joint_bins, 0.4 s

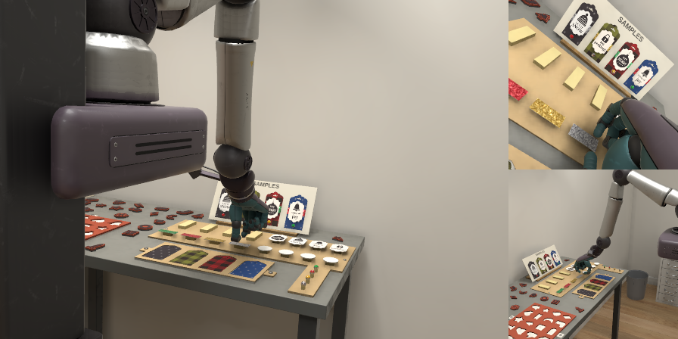R joints 3 68 5 99 5 -25 -9, 578 27 23, 1 0 -100, 100 2 1, 11, tips 17 29 106, 17 65 108, 6 44 74, -10 40 66, -22 39 60. Torso joints 832. Base. Camera -393 -373 348, 92 36 -15, 37 -93 6

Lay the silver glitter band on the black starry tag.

123 132 126 120 133 132 128 29 128 128 128 128 128 128 128 128 128 128 128 128 128 128 128 128 128 128 128
